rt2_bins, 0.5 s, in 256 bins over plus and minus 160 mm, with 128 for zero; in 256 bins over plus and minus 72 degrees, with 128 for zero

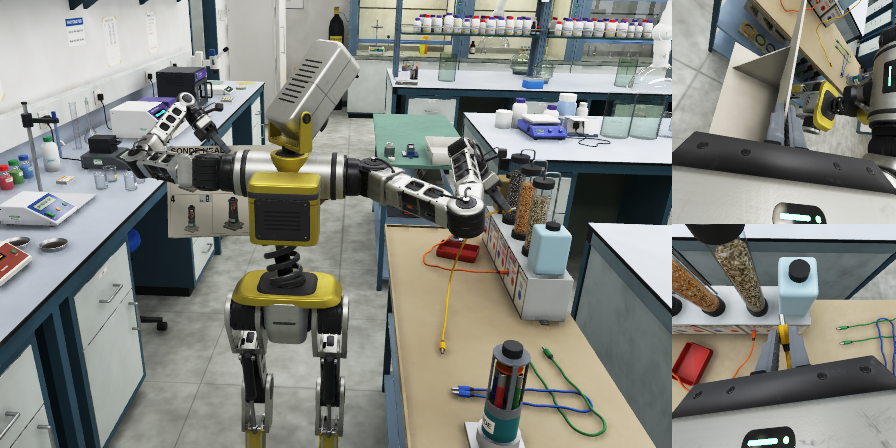R 121 -600 322, -1 -66 -76, -97 -18 17, 15. L 415 259 378, -25 -70 -67, -86 -15 48, 3. Base. Camera -1407 -182 886, 92 4 -38, 5 -100 2

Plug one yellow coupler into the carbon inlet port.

0 196 136 46 141 130 122 255 128 128 128 128 128 128 255 128 128 128
